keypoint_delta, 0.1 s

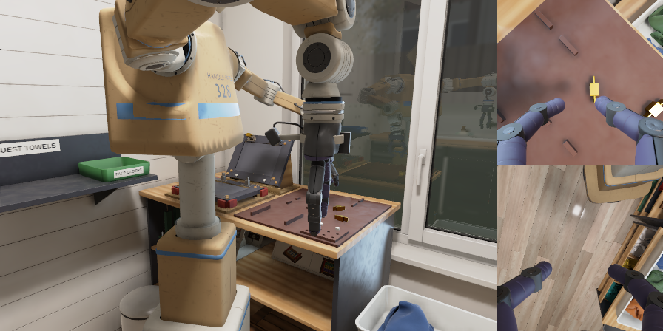R 110 177 490, 0 100 0, 35 0 94, 61, tips 0 -39 146, 0 38 147. L 347 323 1307, 37 93 8, 16 2 -99, 32, tips 0 24 146, 0 -24 147. Base. Camera 1310, 0 19 98, 100 0 0

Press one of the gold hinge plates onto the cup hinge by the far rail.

R499500500502500504499500496i500500500 L521487485491503492495505492i500500500 B500500500
